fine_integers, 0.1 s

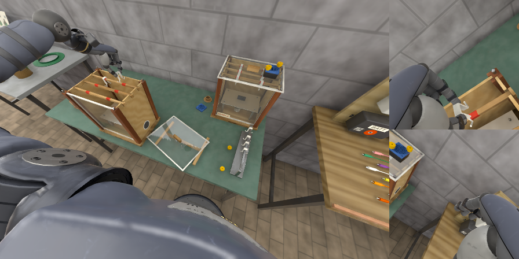R 497 -355 1274, 0 0 -100, 100 0 0, 96, tips 15 -12 123, 21 106 124, 4 106 125, -13 107 122, -28 104 102. L 491 532 1081, 0 -1 -100, -100 2 0, 7, tips 15 -29 124, 16 -57 126, 7 -45 63, -11 -43 56, -22 -42 51. Base. Head 21 56. Camera 117 26 1418, 52 20 -83, 36 -93 0
49689,-35470,127385,-22209,-22213,4,9600,1495,-1205,12306,2111,10565,12424,395,10633,12532,-1254,10669,12163,-2815,10436,10223,49083,53236,108077,21973,-22391,84,672,1487,-2919,12411,1584,-5705,12578,672,-4477,6250,-1056,-4251,5573,-2216,-4163,5122,0,0,0,3650,9845

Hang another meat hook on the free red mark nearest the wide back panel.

49641,-35532,127384,-22209,-22214,-6,9600,1492,-1200,12307,2113,10562,12425,393,10631,12533,-1256,10665,12164,-2816,10434,10224,49180,53606,107261,22058,-22402,51,0,1597,-3944,12178,1761,-4502,12161,670,-4473,6233,-1078,-4277,5542,-2145,-4078,5193,-1,1,-1,3631,9845
